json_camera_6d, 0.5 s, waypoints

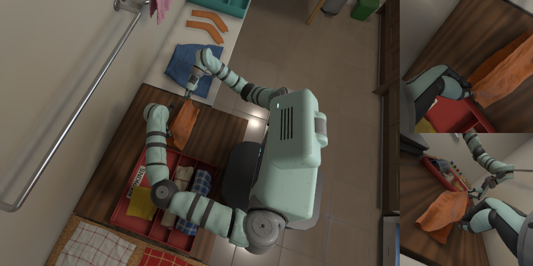R -59 -170 1080, -30 61 73, -39 62 -68, 0, tips 13 34 105, 17 40 105, 5 37 105. L -138 6 1001, 53 49 69, 79 1 -61, 0, tips 11 -37 104, 18 -39 104, 2 -39 106. Base. Camera 1024, 8 -37 -92
{"right": {"position": [-0.059, -0.170, 1.080], "rotation": [0.872, 0.487, -0.048, -0.387, 0.624, -0.679], "gripper": 0.000, "thumb": [0.013, 0.034, 0.105], "index": [0.017, 0.040, 0.105], "middle": [0.005, 0.037, 0.105]}, "left": {"position": [-0.138, 0.006, 1.001], "rotation": [0.307, -0.873, 0.378, 0.789, 0.011, -0.614], "gripper": 0.000, "thumb": [0.011, -0.037, 0.104], "index": [0.018, -0.039, 0.104], "middle": [0.002, -0.039, 0.106]}, "base": [0.000, 0.000, 0.000]}

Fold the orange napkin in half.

{"right": {"position": [-0.033, -0.171, 1.058], "rotation": [0.864, 0.503, -0.033, -0.386, 0.618, -0.684], "gripper": 0.000, "thumb": [0.015, 0.055, 0.096], "index": [0.016, 0.027, 0.098], "middle": [0.004, 0.031, 0.102]}, "left": {"position": [-0.109, 0.007, 0.978], "rotation": [0.310, -0.875, 0.372, 0.850, 0.079, -0.521], "gripper": 0.000, "thumb": [0.015, -0.055, 0.096], "index": [0.015, -0.026, 0.099], "middle": [0.004, -0.031, 0.101]}, "base": [0.000, 0.000, 0.000]}
